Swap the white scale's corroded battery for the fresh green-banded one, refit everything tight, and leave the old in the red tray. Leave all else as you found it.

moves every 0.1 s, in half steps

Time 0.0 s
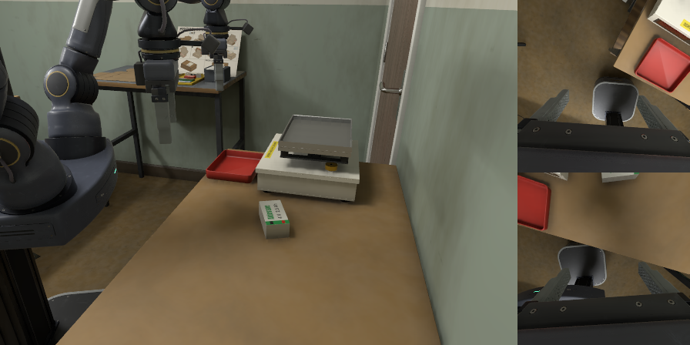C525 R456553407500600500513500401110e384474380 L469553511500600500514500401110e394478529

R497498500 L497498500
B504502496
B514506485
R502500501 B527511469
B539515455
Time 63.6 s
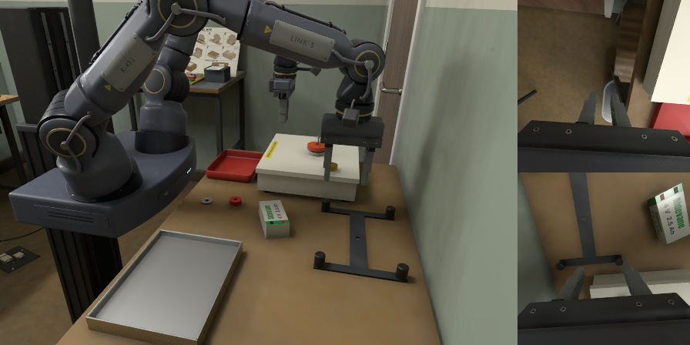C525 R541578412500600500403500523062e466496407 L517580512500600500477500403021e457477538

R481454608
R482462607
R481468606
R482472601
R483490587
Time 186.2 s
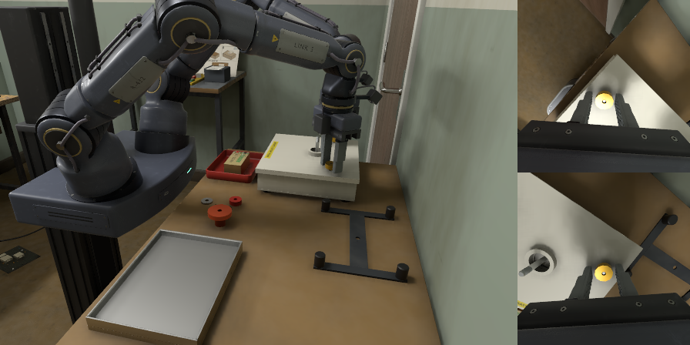C525 R538581430500600500550500413037e469503399 L549582475500600500550500413036e486492510

R498500499500390500500 L498498499500392500500
R499498502501388498500 L497498500500390500500
R497498500500388500500e508522478 L497500500500386500500
R497498500500392500500 L497500500501390498500
R498500499500390500500 L497498500501390498500
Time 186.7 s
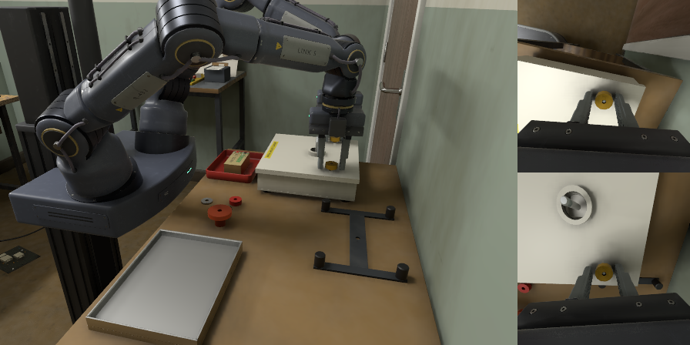C525 R538581430500600500600500499037e470508393 L549582475500600500600500499036e483491502

R497498500500396500463 L497498500500396500464
R497498503500432500500 L499498502500432500500
R499500502500472500500 L499500502500474500500
hold
hold
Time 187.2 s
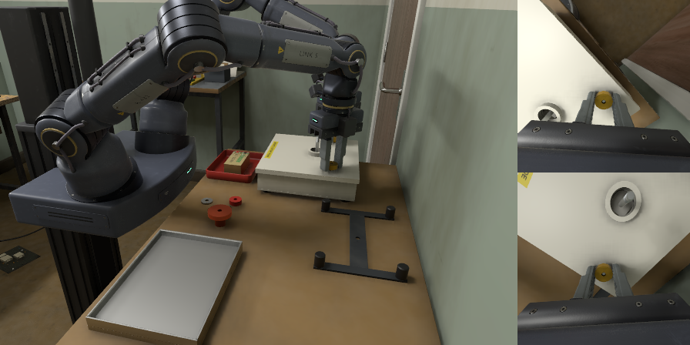C525 R538582430499600500587501549027e471510392 L549582475500600500588500548027e481491499

L497500500500500500500
hold
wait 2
R497498500500546497500 L497500500500546500500
R497498500498592499500 L497500500500592500500
R497498500500608500500e499490514 L497500500500610500500
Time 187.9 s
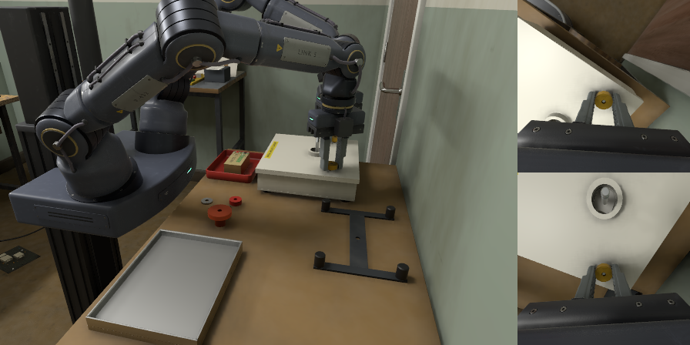C525 R538582430500600500596500527025e471508393 L549582475500600500596500527027e482491501

R497498500500614500500 L497500500500614500500
R497498500500610500500 L497500500500610500500
R497498500500608500500 L497500500499610502500
R497498500500612500500 L497500500499612502500
R497498500500610500500 L497500500500610500500
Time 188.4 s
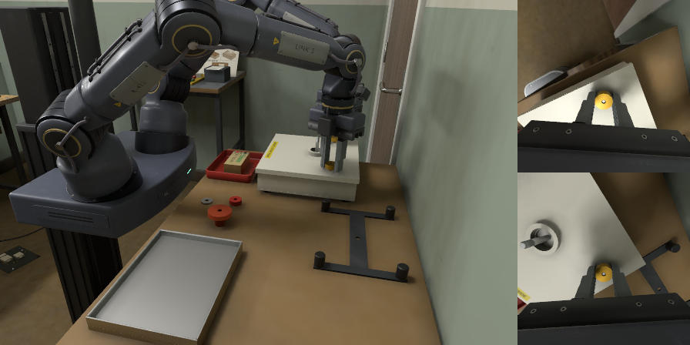C525 R538582430500600500564500423025e469503398 L549582475500600500564500423027e485492509

R497498500500610500500e499492517 L497500500500610500500
R497498500500610500500 L497500500499610502500
R497498500500612500500 L497500500500610500500
R497498500500612500500 L497500500500612500500
R497498500500612500500 L497500500500612500500
